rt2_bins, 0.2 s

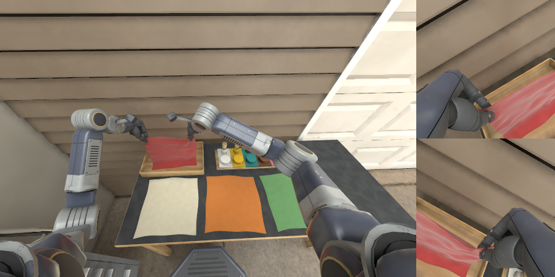R 569 65 214, -2 25 -97, 100 6 0, 0, tips 9 42 125, 17 49 125, 6 45 63, -10 43 56, -22 42 51. L 567 265 213, -3 -24 -97, -100 8 1, 0, tips 14 -40 125, 17 -51 125, 6 -45 63, -10 -43 56, -22 -42 51. Base. Camera 115 -2 672, 70 -3 -72, -4 -100 0

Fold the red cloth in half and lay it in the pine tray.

0 139 128 118 128 128 128 255 128 128 128 128 128 128 128 128 128 128 128 128 128 128 128 139 128 118 128 128 128 255 128 128 128 128 128 128 128 128 128 128 128 128 128 128 128 128 128 128
